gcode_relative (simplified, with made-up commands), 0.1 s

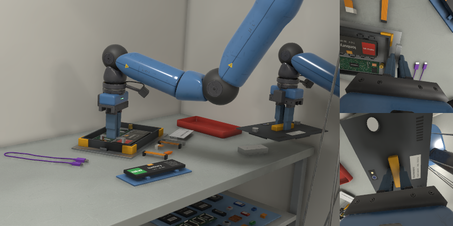R 395 112 954, 0 0 -100, -81 -58 0, 21. L 309 644 929, 0 0 -100, -91 41 0, 13. Base. Camera -1106 594 1317, 97 -8 -22, -7 -100 6

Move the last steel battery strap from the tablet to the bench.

T1 G91 G1 X0.0 Y0.0 Z0.0 A0.0 B0.0 C0.0 S0.0
T2 G91 G1 X-5.1 Y1.8 Z-13.5 A0.0 B0.0 C0.0 S0.0
